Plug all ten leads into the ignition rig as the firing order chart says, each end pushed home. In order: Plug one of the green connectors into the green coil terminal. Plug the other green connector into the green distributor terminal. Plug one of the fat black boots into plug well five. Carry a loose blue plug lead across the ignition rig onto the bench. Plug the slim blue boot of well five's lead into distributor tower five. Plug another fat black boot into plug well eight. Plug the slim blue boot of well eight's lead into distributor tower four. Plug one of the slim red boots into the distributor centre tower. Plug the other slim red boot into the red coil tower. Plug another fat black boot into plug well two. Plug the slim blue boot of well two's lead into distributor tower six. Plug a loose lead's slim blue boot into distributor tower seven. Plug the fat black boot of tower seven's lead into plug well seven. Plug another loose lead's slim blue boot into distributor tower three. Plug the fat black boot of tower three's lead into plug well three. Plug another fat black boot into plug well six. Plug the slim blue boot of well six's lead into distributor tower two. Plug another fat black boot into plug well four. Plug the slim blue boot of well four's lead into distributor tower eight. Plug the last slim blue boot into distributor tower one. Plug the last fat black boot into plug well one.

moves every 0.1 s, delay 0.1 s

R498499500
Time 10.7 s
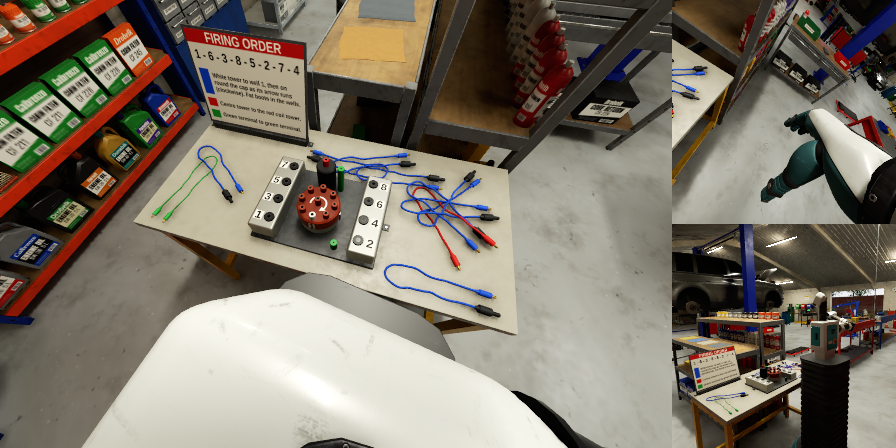C562 R684575273500600500541500591096t515488623i521606624m504606625r487607622l472604602e620550196 E523562

R498501500e500505500
R498508500e500507499
R498517499e499507496
R498525500e499509496
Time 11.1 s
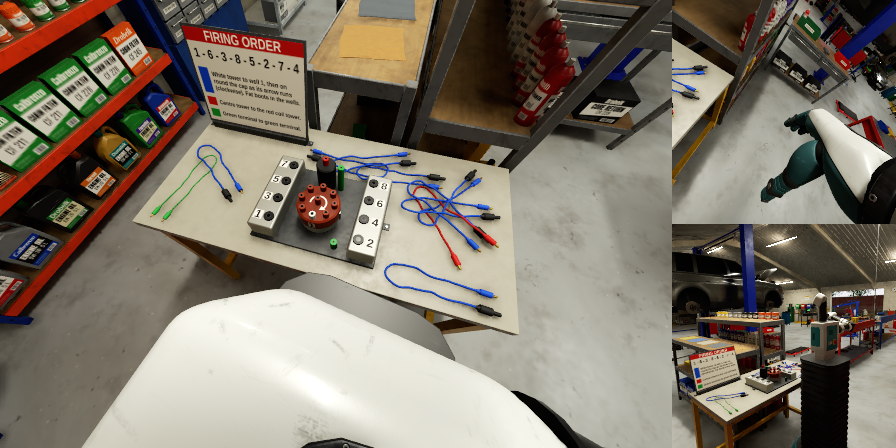C562 R684576272500600500541500591096t515488623i521606624m504606625r487607622l472604602e620549195 E523562

R498529500e500515498
R498529501499500500500e501522501
R499526501e501526503
R498519501e501525503
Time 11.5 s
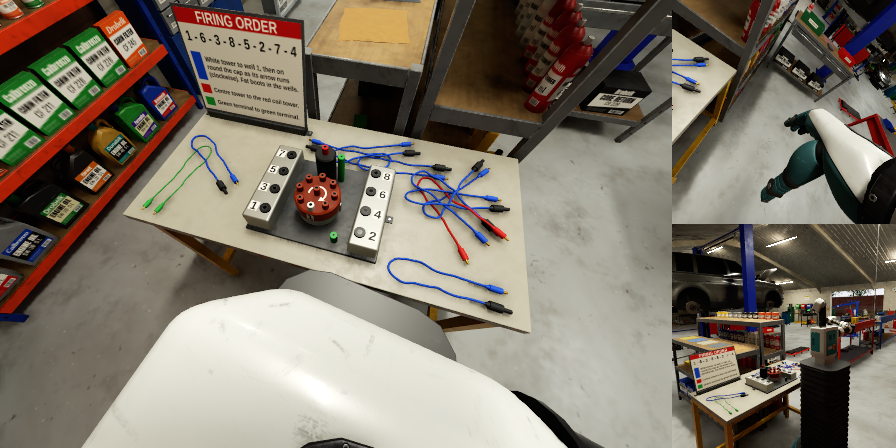C563 R683578271499600498541502591096t515488623i521606624m504606625r487607622l472604602e619545194 E523562

R498509500500500500500
hold
hold
hold
